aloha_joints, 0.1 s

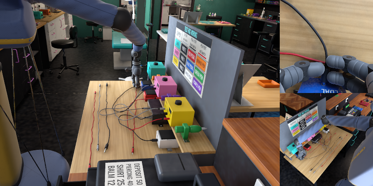R joints 73 14 -106 70 -65 -11 66, 821 -8 819, 4 -1 -100, 16 99 0, 3, tips 0 -15 159, 15 9 160, -15 12 161. Torso joints 919. Base. Camera 304 -1469 1501, 32 85 -43, 94 -33 5
[1.278, 0.242, -1.844, 1.227, -1.137, -0.194, 1.154, 0.02, 0.000, -0.015, 0.159, 0.015, 0.009, 0.160, -0.015, 0.012, 0.161, 0.919, 0.000, 0.000, 0.000]

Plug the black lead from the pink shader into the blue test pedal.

[1.280, 0.237, -1.844, 1.201, -1.134, -0.185, 1.135, 0.00, 0.000, -0.001, 0.150, 0.015, -0.001, 0.154, -0.015, 0.000, 0.154, 0.919, 0.000, 0.000, -0.001]
